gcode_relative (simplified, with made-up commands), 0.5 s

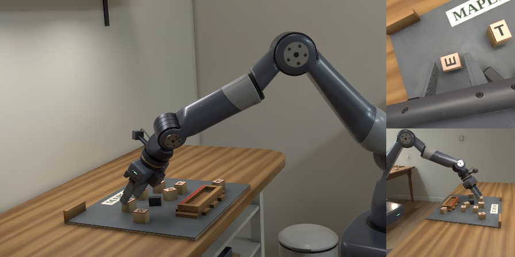R 652 314 51, 60 3 -80, 4 -100 0, 43. Camera -229 1290 485, 56 -81 -20, -83 -56 -5

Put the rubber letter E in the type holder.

G91 G1 X6.3 Y1.0 Z-9.1
